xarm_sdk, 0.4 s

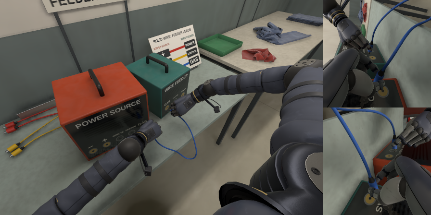R 539 -376 86, 66 12 -74, -29 95 -10, 3, tips 18 34 124, 16 60 125, 6 45 63, -10 43 56, -22 42 51. L 490 -208 87, 65 -12 -75, 1 99 -15, 3, tips 15 -35 124, 16 -61 125, 7 -45 63, -10 -43 56, -22 -42 51. Base. Head -31 46. Camera 119 -43 661, 60 -36 -72, -52 -85 0
right.set_servo_cartesian([539.2, -375.5, 85.7, -172.4, 42.0, -158.2])
right.set_gripper_position(28)
right.move_thumb(18.3, 34.2, 123.8)
right.move_index(15.6, 60.0, 125.1)
right.move_middle(6.2, 44.9, 63.0)
right.move_ring(-10.2, 43.3, 55.7)
right.move_little(-21.9, 41.7, 51.0)
left.set_servo_cartesian([489.6, -208.4, 86.6, -168.5, 40.1, -173.0])
left.set_gripper_position(26)
left.move_thumb(14.7, -35.1, 123.9)
left.move_index(15.9, -61.1, 125.3)
left.move_middle(6.6, -45.0, 63.1)
left.move_ring(-10.0, -43.2, 55.7)
left.move_little(-22.0, -42.0, 51.1)
base.move(0.0, 0.0, 0.0)
head.move(-31.5, 45.7)

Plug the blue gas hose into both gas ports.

right.set_servo_cartesian([559.3, -382.0, 70.1, -172.6, 41.1, -157.7])
right.set_gripper_position(0)
right.move_thumb(20.7, 64.7, 109.0)
right.move_index(21.6, 30.0, 111.1)
right.move_middle(6.1, 45.0, 63.1)
right.move_ring(-10.3, 43.6, 55.5)
right.move_little(-21.3, 41.3, 50.7)
left.set_servo_cartesian([505.6, -201.4, 66.5, -168.9, 38.4, -173.6])
left.set_gripper_position(0)
left.move_thumb(18.8, -65.6, 110.1)
left.move_index(21.5, -30.1, 110.3)
left.move_middle(6.6, -45.0, 63.0)
left.move_ring(-10.1, -43.5, 55.5)
left.move_little(-21.6, -42.0, 51.2)
